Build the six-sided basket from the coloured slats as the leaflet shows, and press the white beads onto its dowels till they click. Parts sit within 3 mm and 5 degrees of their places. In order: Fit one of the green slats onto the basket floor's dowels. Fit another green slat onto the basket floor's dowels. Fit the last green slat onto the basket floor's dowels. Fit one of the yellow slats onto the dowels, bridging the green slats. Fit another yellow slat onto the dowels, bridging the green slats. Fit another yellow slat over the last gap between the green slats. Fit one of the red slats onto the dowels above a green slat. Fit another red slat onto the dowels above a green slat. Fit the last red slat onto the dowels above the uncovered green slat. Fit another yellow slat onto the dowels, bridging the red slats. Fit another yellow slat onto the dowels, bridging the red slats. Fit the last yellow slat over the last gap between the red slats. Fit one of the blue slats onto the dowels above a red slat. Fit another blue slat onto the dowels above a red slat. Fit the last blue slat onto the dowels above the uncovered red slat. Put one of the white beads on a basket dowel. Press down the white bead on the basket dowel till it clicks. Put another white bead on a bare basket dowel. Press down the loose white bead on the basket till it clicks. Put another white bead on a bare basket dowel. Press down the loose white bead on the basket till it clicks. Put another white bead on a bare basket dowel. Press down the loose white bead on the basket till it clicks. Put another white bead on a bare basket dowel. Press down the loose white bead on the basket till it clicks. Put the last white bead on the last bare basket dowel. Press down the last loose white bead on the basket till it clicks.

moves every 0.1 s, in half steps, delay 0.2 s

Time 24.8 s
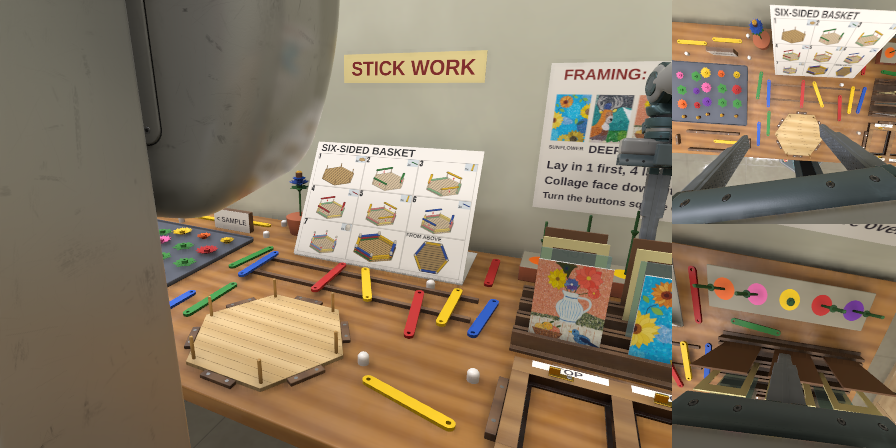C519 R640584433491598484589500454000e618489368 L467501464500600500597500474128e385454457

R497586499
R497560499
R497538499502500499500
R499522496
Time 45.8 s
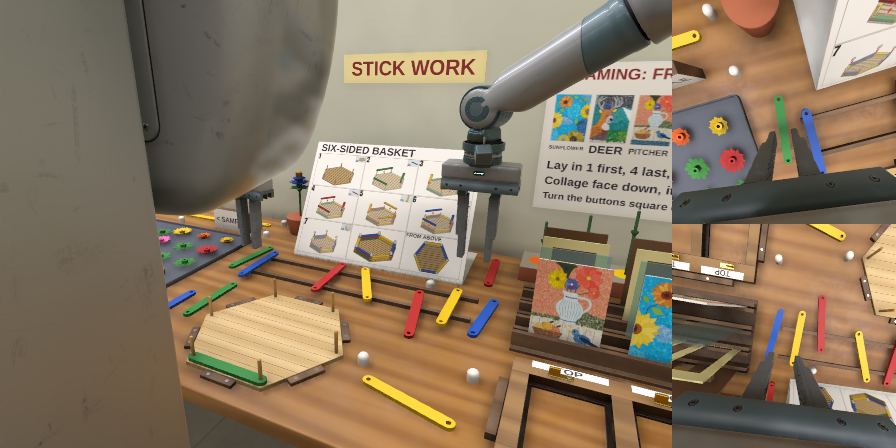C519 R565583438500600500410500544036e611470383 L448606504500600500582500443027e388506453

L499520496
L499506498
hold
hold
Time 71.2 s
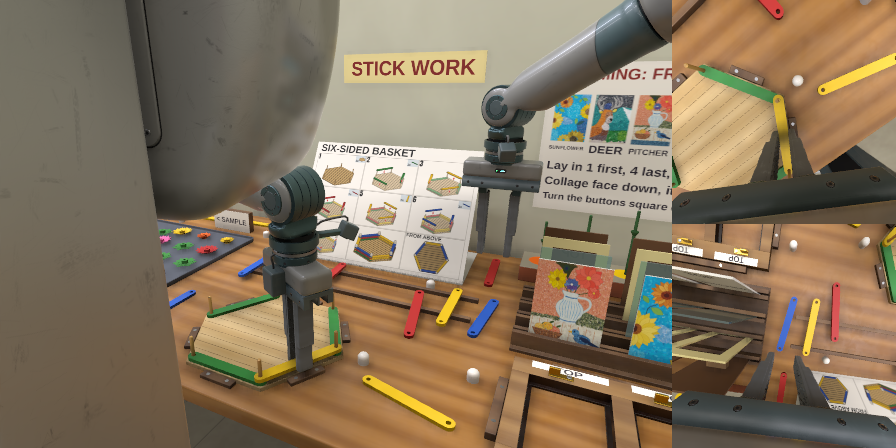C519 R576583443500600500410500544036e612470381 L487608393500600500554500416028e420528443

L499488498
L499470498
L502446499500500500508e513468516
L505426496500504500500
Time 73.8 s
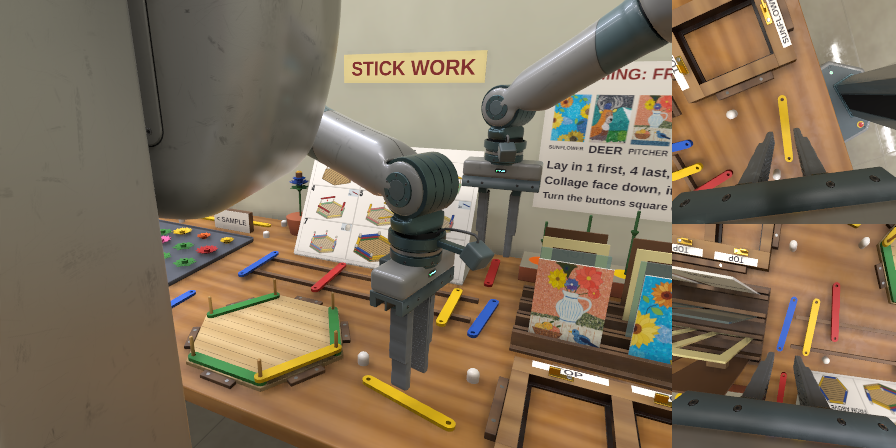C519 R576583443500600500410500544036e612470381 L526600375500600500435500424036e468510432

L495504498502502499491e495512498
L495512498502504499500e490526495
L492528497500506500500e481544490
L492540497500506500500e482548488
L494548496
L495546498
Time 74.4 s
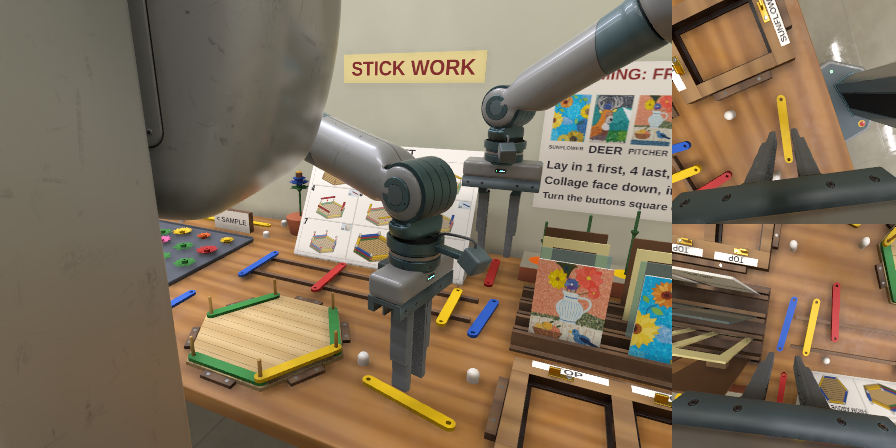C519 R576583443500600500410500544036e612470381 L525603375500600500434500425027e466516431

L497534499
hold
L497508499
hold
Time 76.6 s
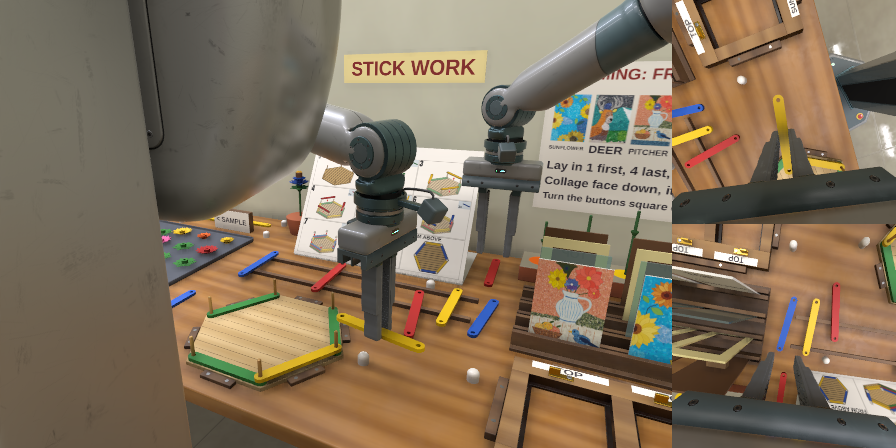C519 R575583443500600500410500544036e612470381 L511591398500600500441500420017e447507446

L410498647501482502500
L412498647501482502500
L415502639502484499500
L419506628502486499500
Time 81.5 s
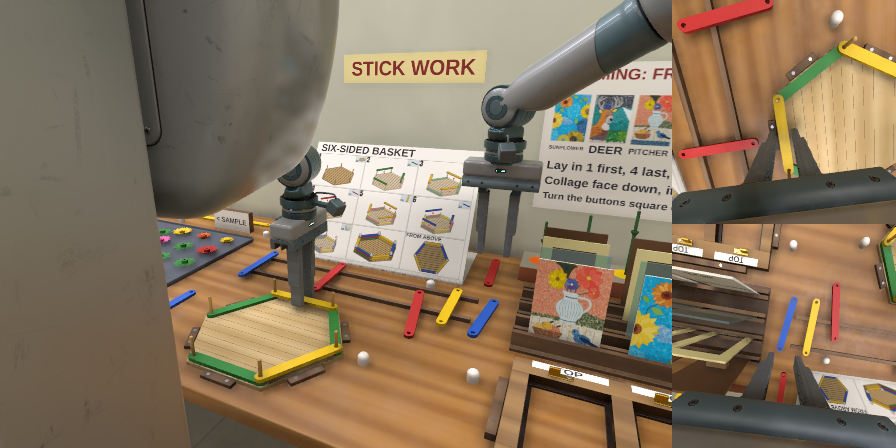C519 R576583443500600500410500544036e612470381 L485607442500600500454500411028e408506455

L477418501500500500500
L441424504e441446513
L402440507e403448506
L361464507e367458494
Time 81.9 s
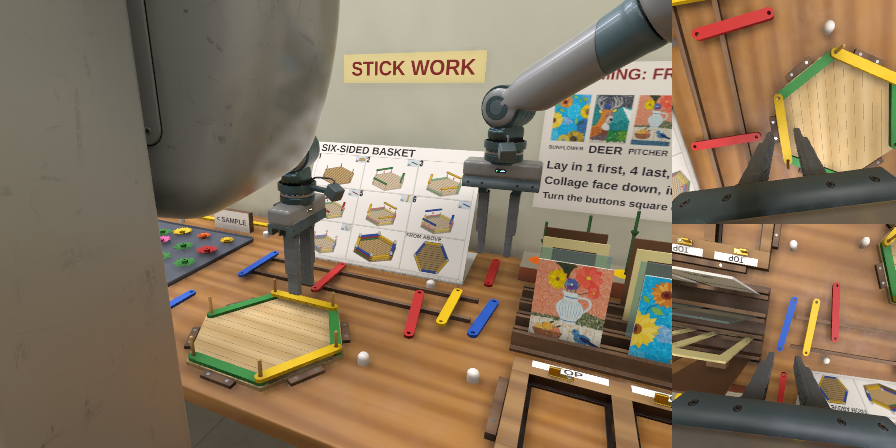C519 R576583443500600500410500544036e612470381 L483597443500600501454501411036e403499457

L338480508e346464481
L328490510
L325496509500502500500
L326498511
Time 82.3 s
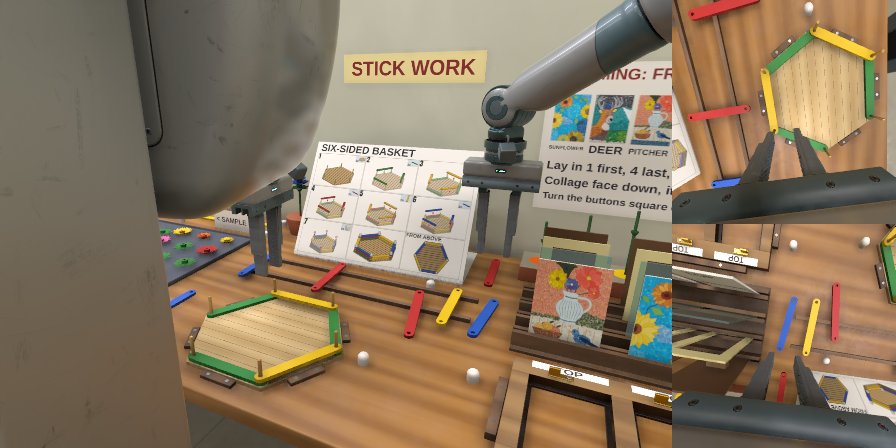C519 R576583443500600500410500544036e612470381 L462591444500600500454500411036e380492455

L325498509
L326498511
L325498509e356462413
L323500509
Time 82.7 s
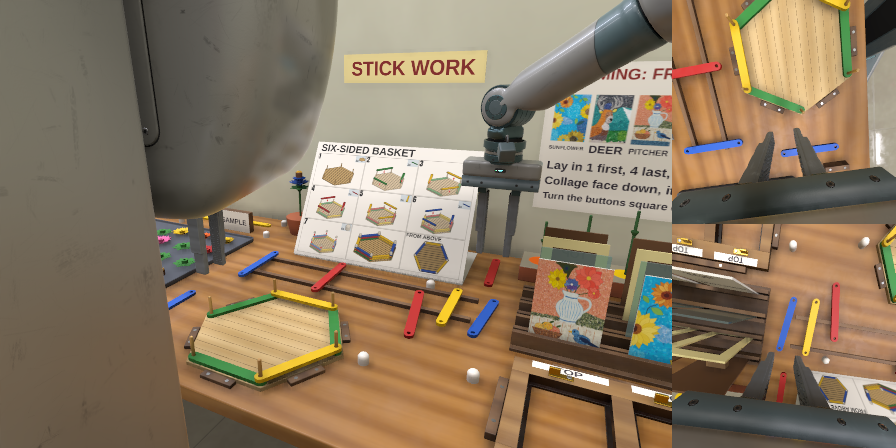C519 R575583443500600500410500544036e612470381 L434591446501600501453501412036e352488444

L325498509
L326500511499502503500
L327502508
L336508509
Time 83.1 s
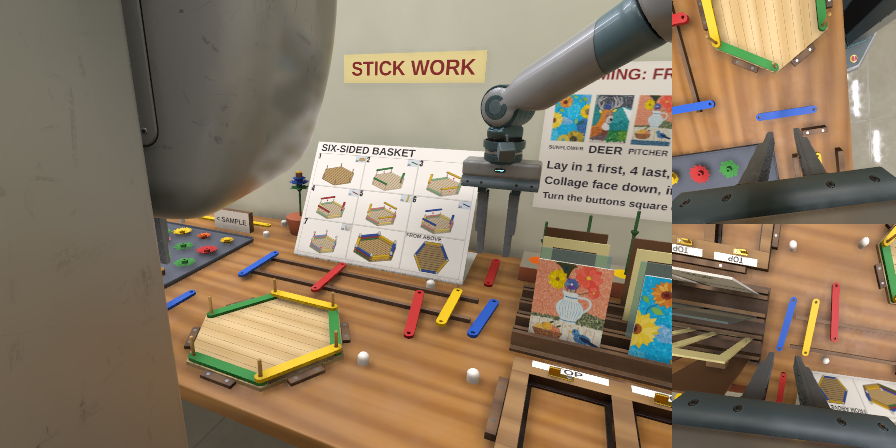C519 R575583443500600500410500544036e612470381 L401591449501600500453500412036e330482427

L347518509500500500492
L374530507
L403542504
L439544503
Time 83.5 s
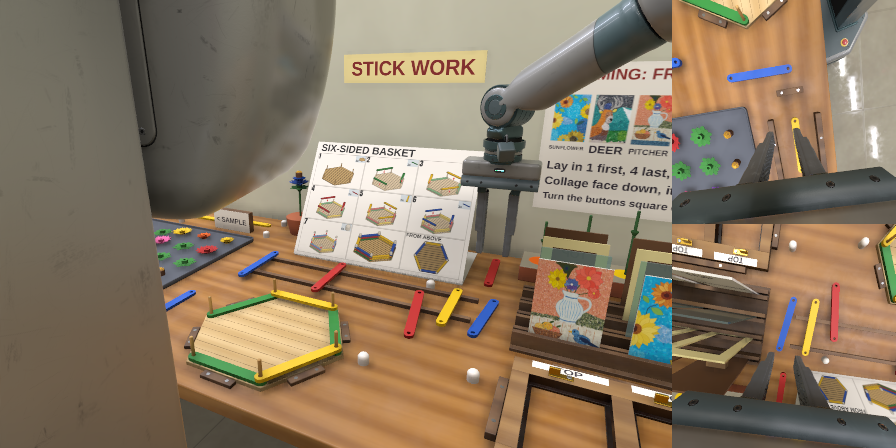C519 R575583443500600500410500544036e612470381 L376593450501600500453500412028e317479410

L466540501501500502508e505506507
L485530500
L496520500
L499510498
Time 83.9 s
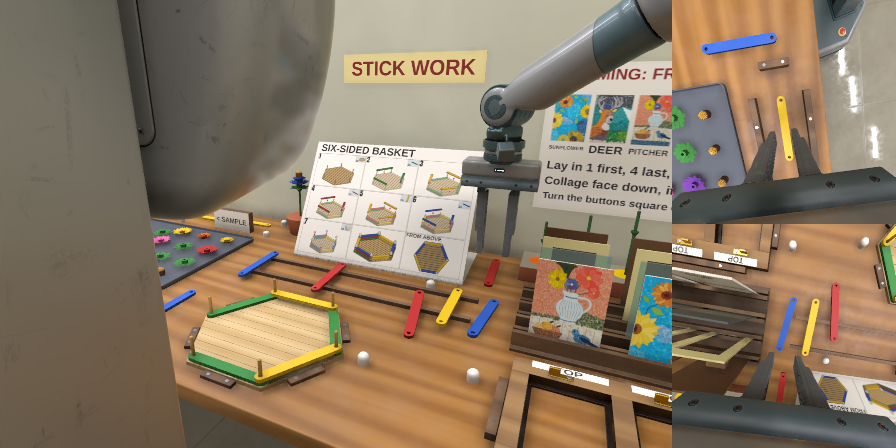C519 R575583443500600500410500544036e612470381 L368600451500600499453500412036e316480409

hold
hold
hold
hold
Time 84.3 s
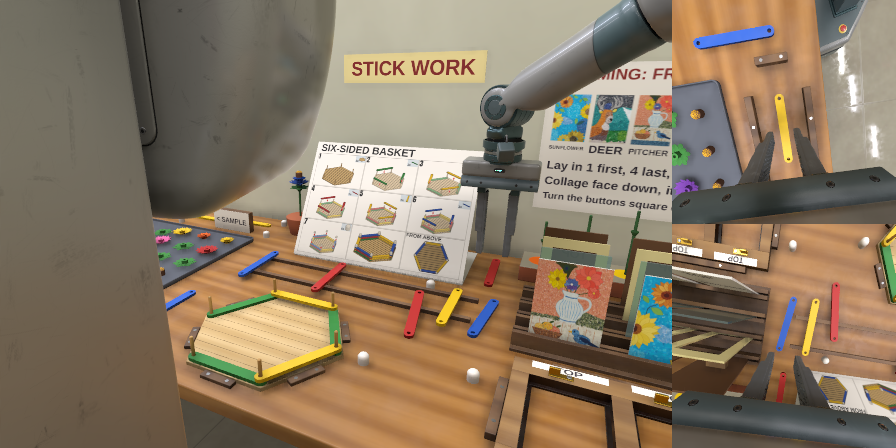C519 R575583443500600500410500544036e612470381 L368602451500600500452500412036e316481409

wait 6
L502498499
L504498499
hold
hold
hold
L501514497502500499491
L500532496
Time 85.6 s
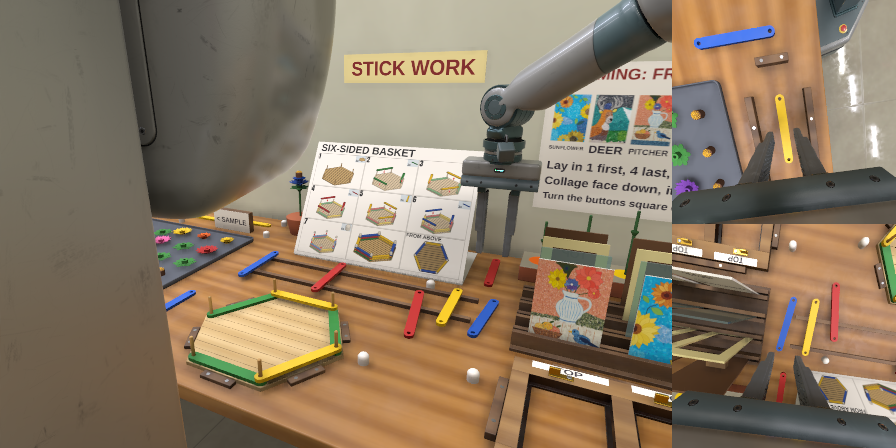C519 R575583443500600500410500544036e612470381 L368602451500600500453500412036e316481410

L500544496
L501546497
L502534499
L501518497
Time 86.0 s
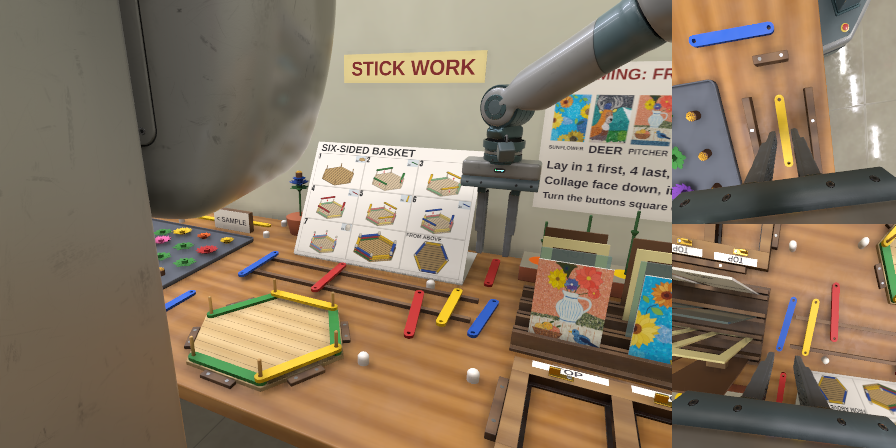C519 R575583443500600500410500544036e612470381 L368608451500600500453500412027e318483412

hold
hold
L501498497
L501498497500500500473
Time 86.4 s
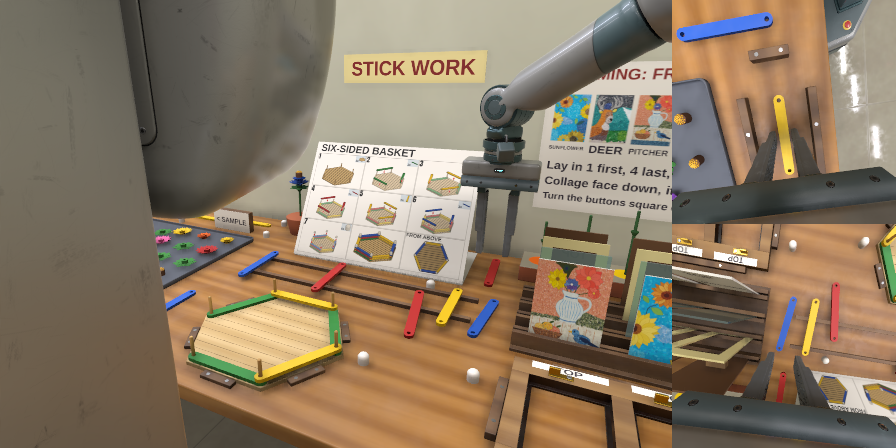C519 R575583443500600500410500544036e612470381 L368611451500600500453501412027e319484413

hold
hold
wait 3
L499476498
L503450497500502500500
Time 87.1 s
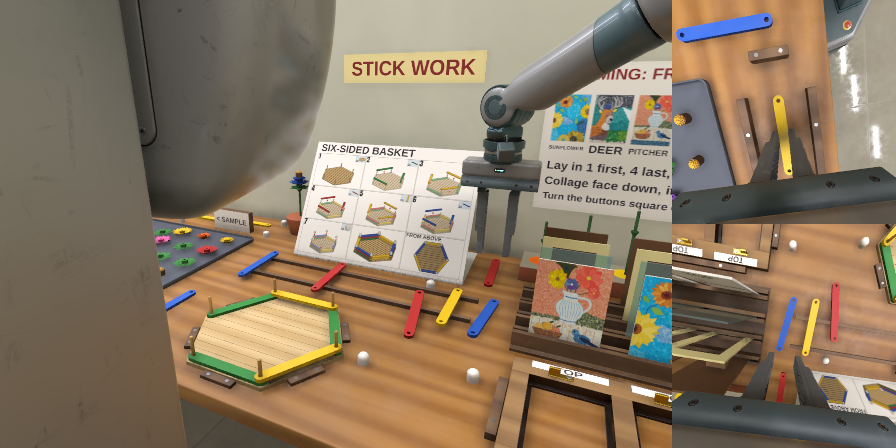C519 R575583443500600500410500544036e612470381 L368611450500600500453500412017e319484413

L520418490500510500500
L543402479500520500500
L581408460500536500500e503476507
L614426445499550503500
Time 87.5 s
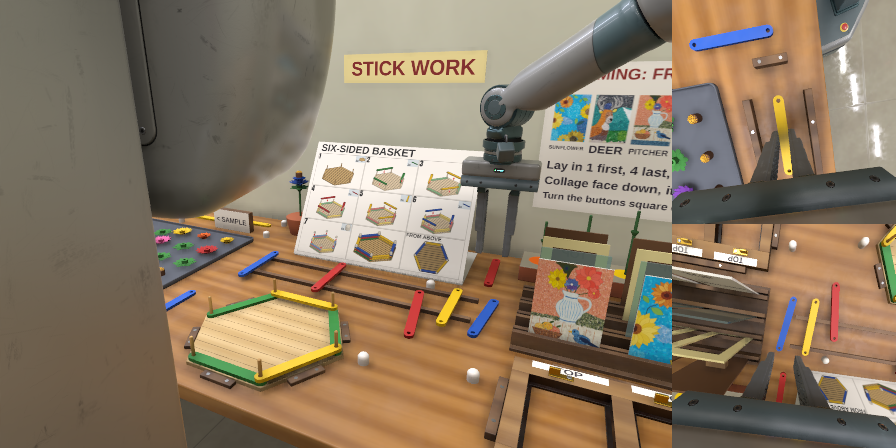C519 R575583443500600500410500544036e612470381 L371600449501600501449501414017e316481409

L641454434499562503500
L655476428498566501500
L660490426500566500500e593526612
L661496424499566498500e613532619
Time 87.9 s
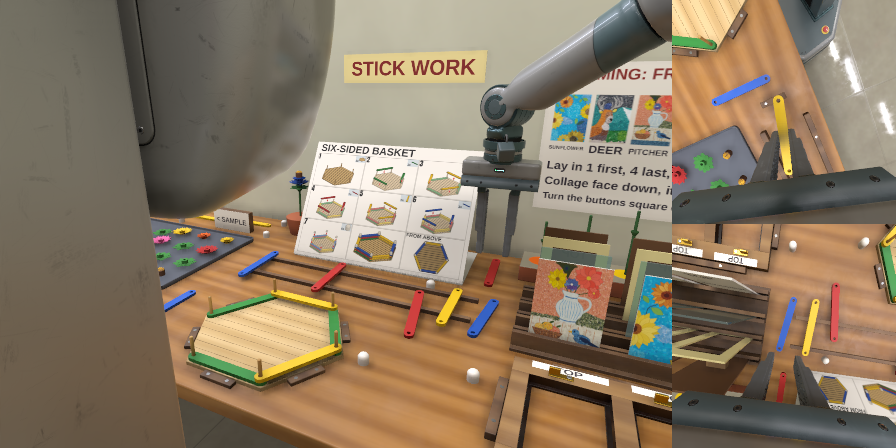C519 R575583443500600500410500544036e612470381 L394591439499600500422500437017e322480417

L661498424499568498500e635534623
L660498426499566498500
L655500428500564500500
L645504432500556500500
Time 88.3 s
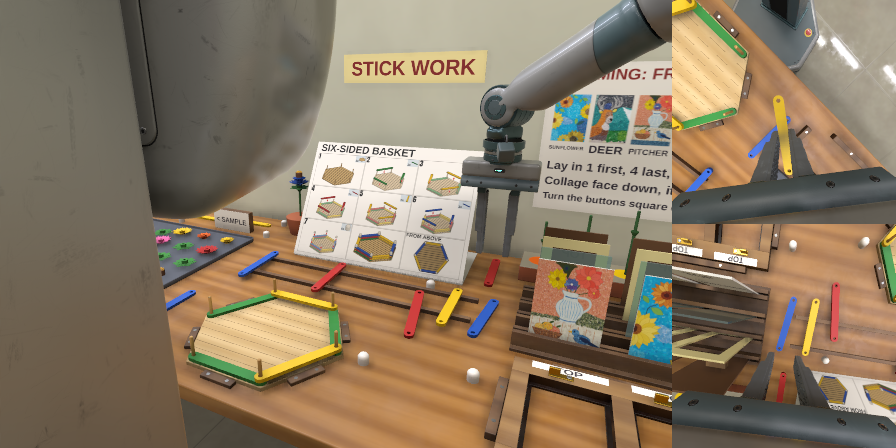C519 R575583443500600500410500544036e612470381 L420591427500600500404500470017e342486437

L622512439499542498500
L597518447499528498500
L563524462
L537526475
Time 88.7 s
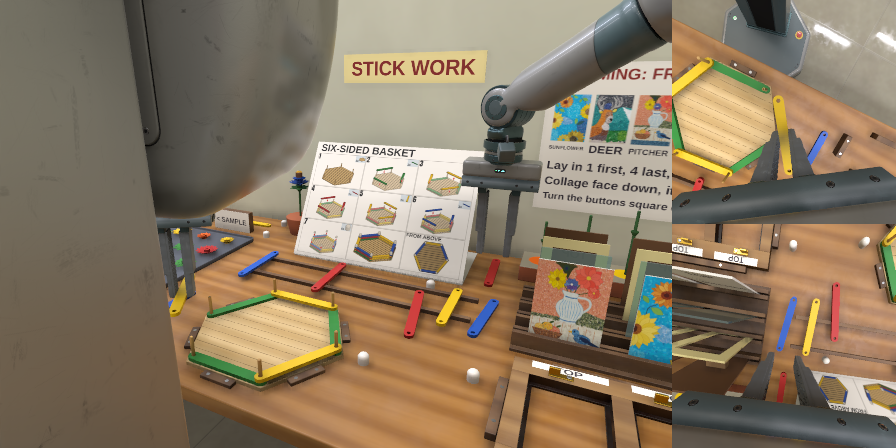C519 R576583443500600500410500544036e612470381 L440593418500600500400500494017e366494450

L516524487
L506518493
L499512498
hold
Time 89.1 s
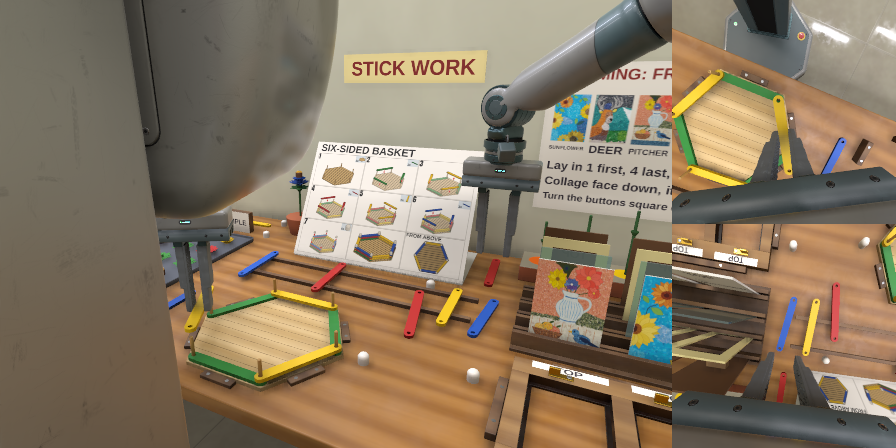C519 R575583443500600500410500544036e612470381 L443597416500600500400500495017e373499451

L497502499500502500500
hold
L499498498
hold
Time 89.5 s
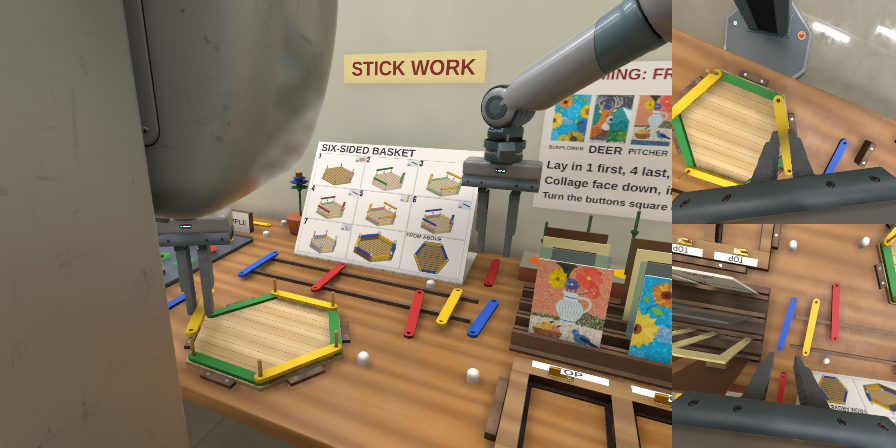C519 R576583443500600500410500544036e612470381 L443597416500600500400500496017e373499451

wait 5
L497500499
hold
hold
L497500497
L497502497
L497504497
L499506496
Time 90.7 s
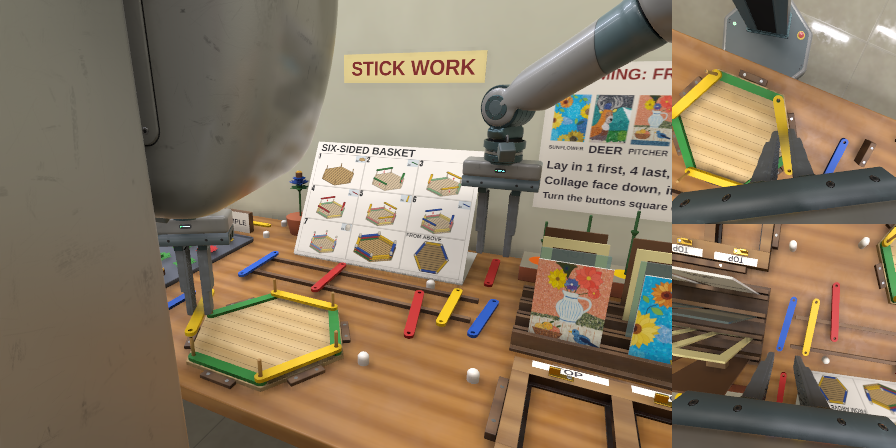C519 R575583443500600500410500544036e612470381 L443598416500600500400500496017e373499451

L499508498
L499510498
L499512498
L499514498
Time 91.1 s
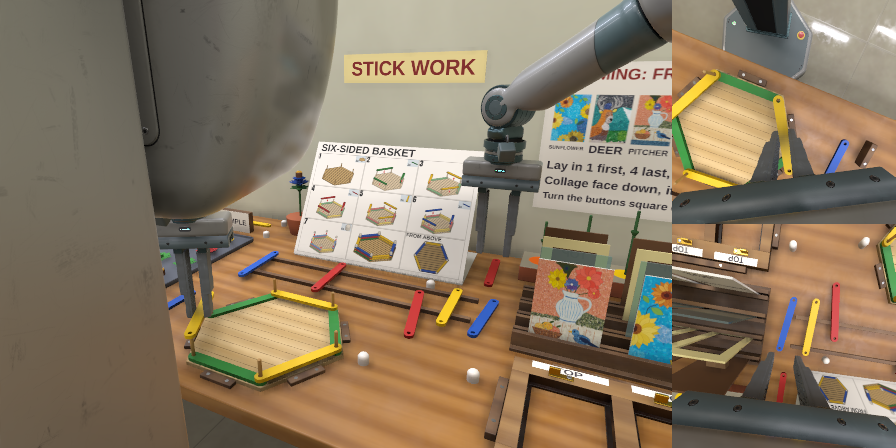C519 R575583443500600500410500544036e612470381 L443599416500600500400500496017e373500450

L497514499
L497514499
L497514499
L499514498
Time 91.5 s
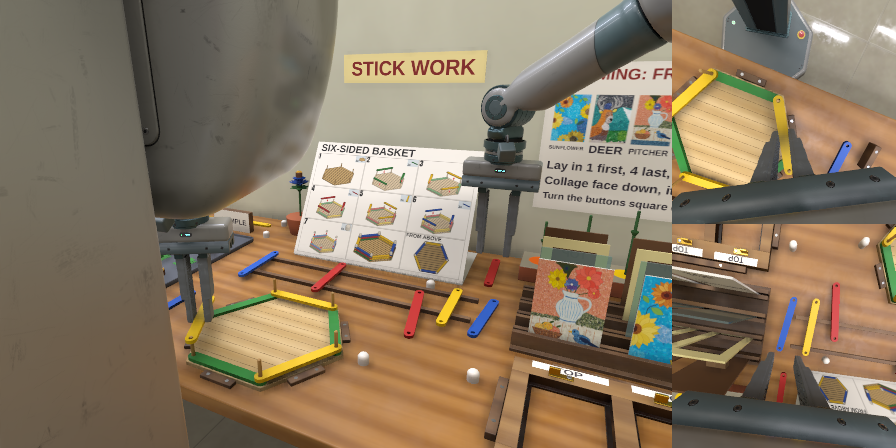C519 R576583443500600500410500544036e612470381 L443602416500600500400500496017e373502450

L499514498
L499514498
L499514498
L499514498
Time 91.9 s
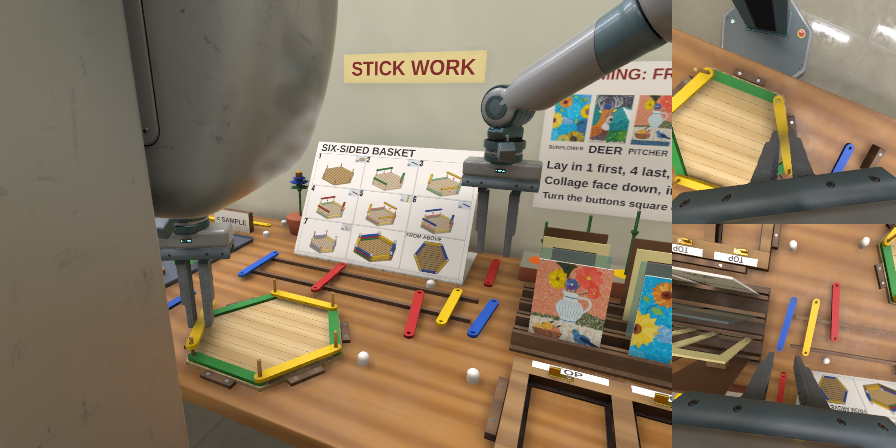C519 R575583443500600500410500544036e612470381 L443604415500600500400500496017e373503450

L499514498
L499514498
L499512498
hold
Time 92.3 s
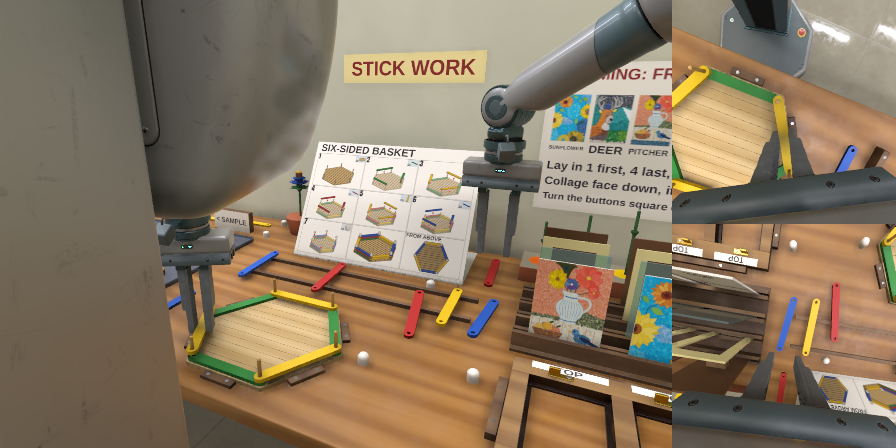C519 R575583443500600500410500544036e612470381 L443606415500600500400500496017e373505449

hold
hold
L499500498500500500511
hold
hold
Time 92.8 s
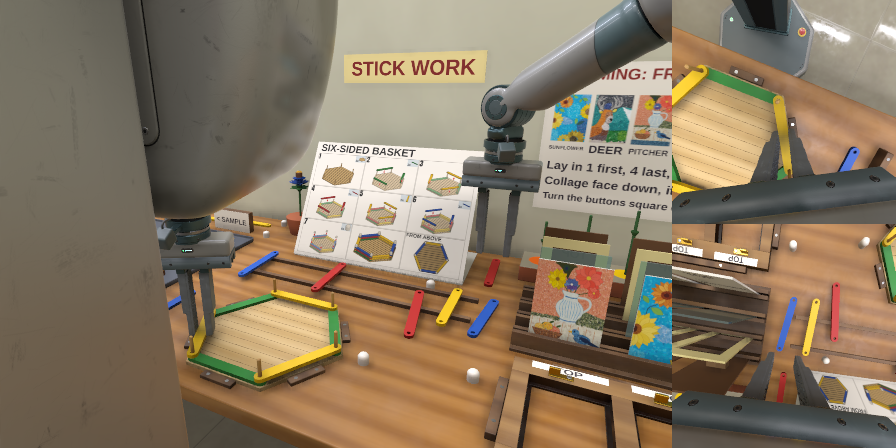C519 R575583443500600500410500544036e612470381 L443607415500600500400500496025e373505449

hold
L497488499
L497468499
L501442504500500500508
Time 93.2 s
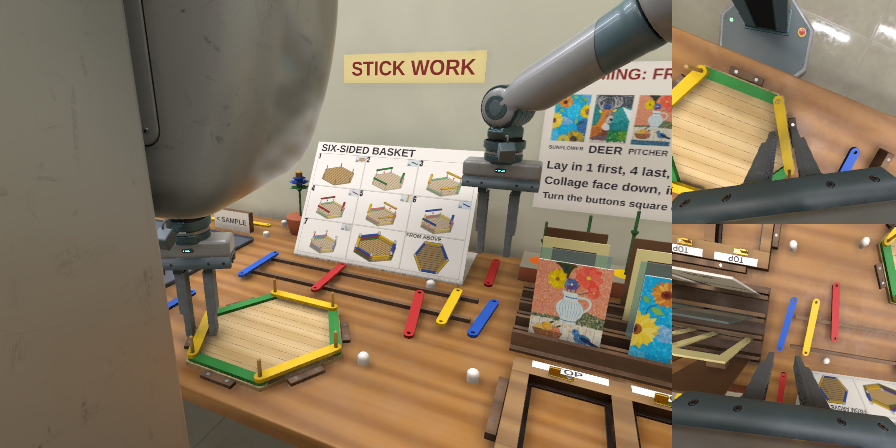C519 R575583443500600500410500544036e612470381 L443607415500600500400500496028e373505449

L510422509e505444519
L529420529500504500500e524432527
L557432557500514500500e547430533
L585454585500522500500
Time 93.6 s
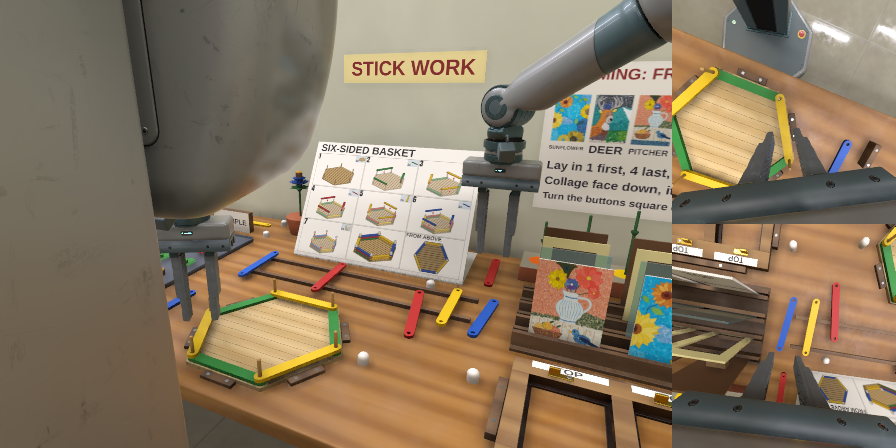C519 R575583443500600500410500544036e612470381 L445595418500600500400500497036e374498451

L606472606500530500500
L617486617500532500500
L621492622500534500500
L624494623502536499500
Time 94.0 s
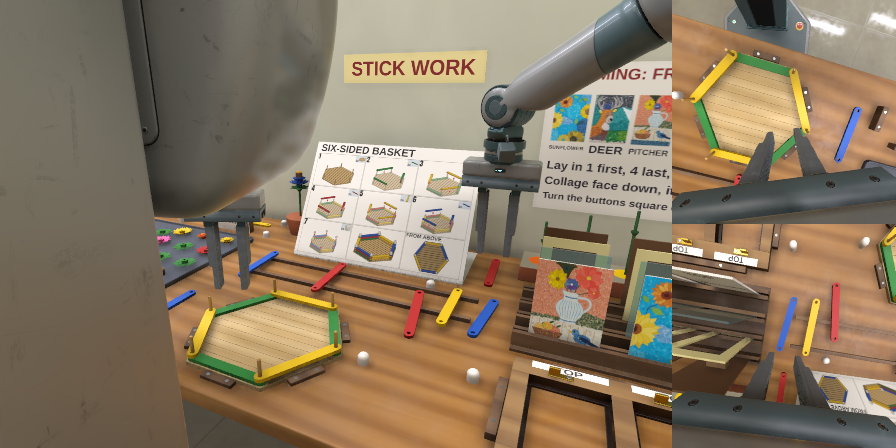C519 R576583443500600500410500544036e612470381 L462591435500600500401500513036e386489457

L622496624502536499500
L621500622501536497500
L615506616501534497500
L600516602501530497492
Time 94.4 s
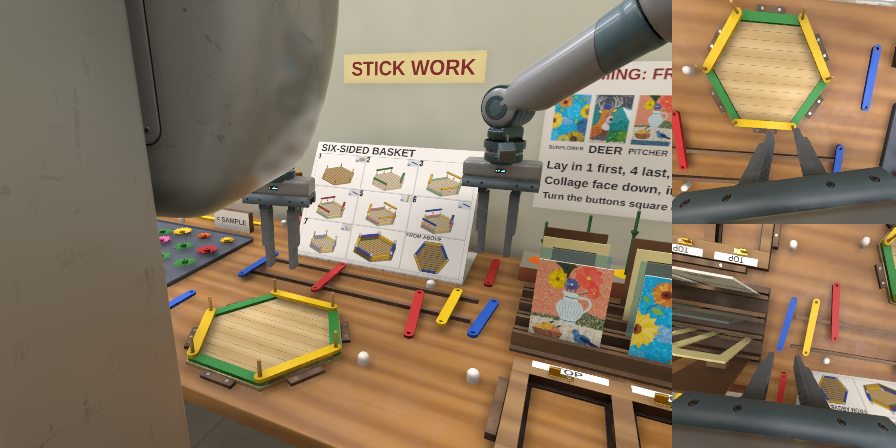C519 R576583443500600500410500544036e612470381 L482591455499600499405499532036e404486459

L582526584502522499500e591524490
L558534561502514499500
L534536538
R497496499 L516532519504502499508
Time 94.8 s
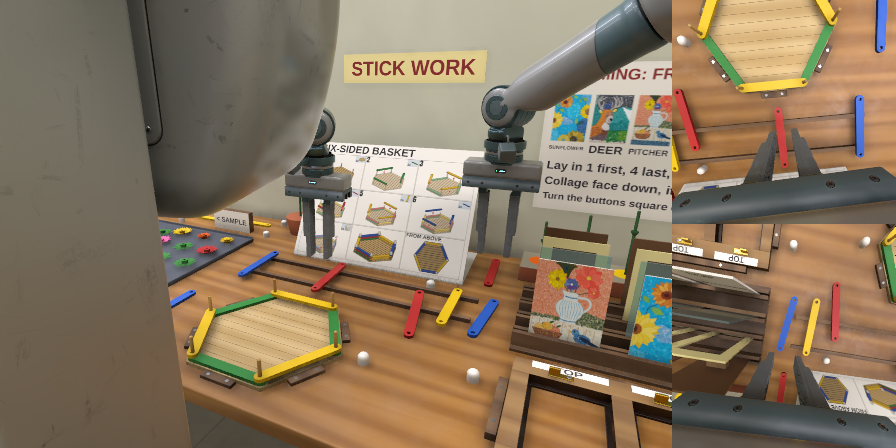C519 R576583443500600500410500544036e612470381 L496595469499600499410500544028e419489458

L503526507
L499516503502500499500
hold
hold
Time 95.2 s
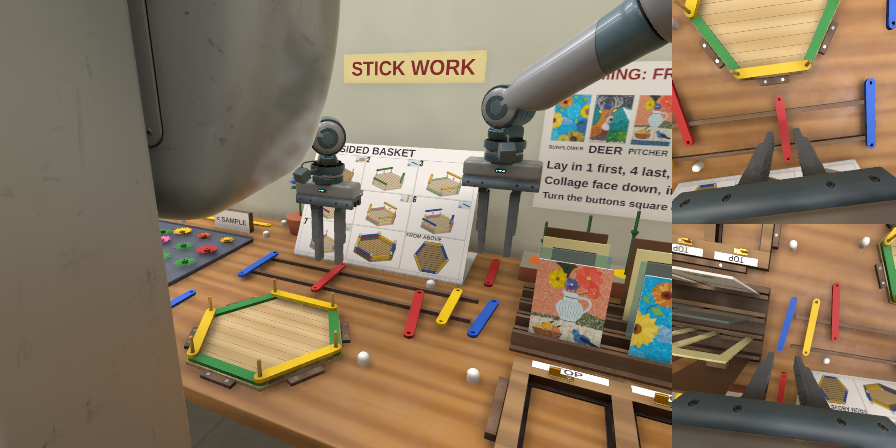C519 R576583443500600500410500544036e612470381 L497599471500600500410500544036e422493457

L499500498
hold
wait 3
L497516497500500500491
L497532497
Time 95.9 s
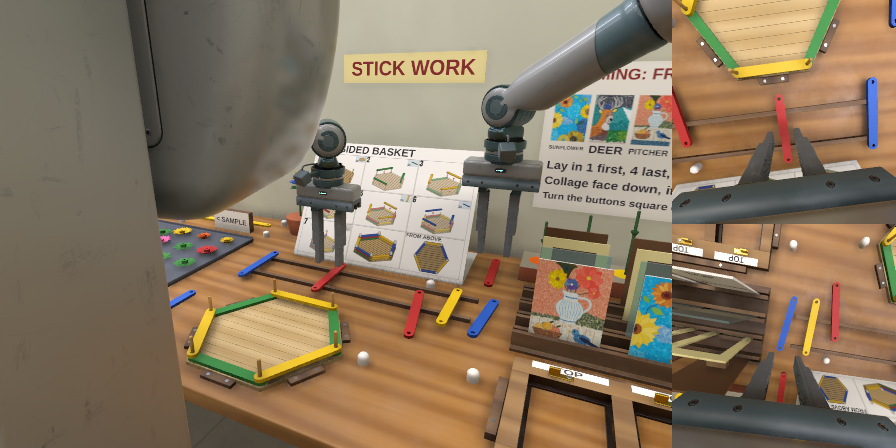C519 R576583443500600500410500544036e612470381 L497600471500600500410500544036e423493457

L497546497
L497544499
L497532499
L497518499
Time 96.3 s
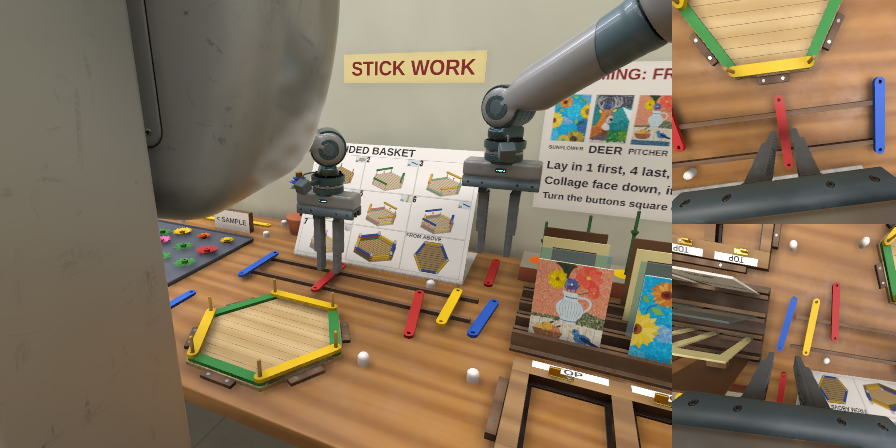C519 R576583443500600500410500544036e612470381 L497607470499600500410500544027e424497456

L499506498
hold
hold
L497498499499500498473
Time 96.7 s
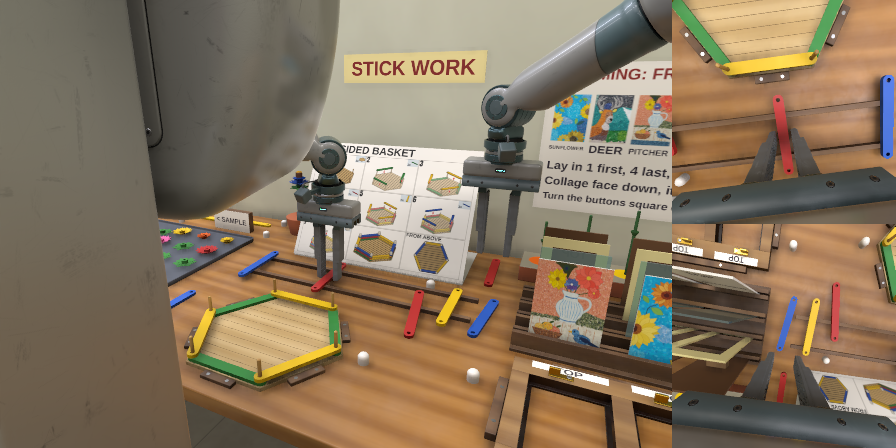C519 R576583443500600500410500544036e612470381 L497608470499600500410500544027e424499455

hold
hold
hold
hold
